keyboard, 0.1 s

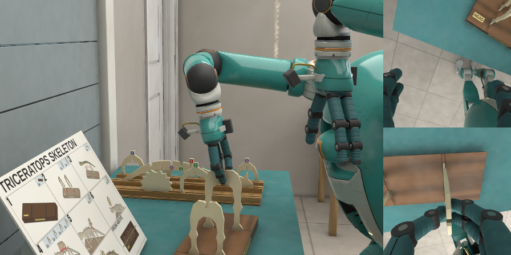R 73 330 1147, 21 98 -1, 26 -5 96, 0, tips 0 -8 145, 12 9 146, -12 9 146. L 231 186 840, 0 100 1, -18 -1 98, 126, tips 0 75 145, 12 -74 147, -12 -74 147. Base. Camera 485, 0 18 98, 100 0 0

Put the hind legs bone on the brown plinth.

R> thumb 0 -11 6 index 0 8 4 middle 0 8 4
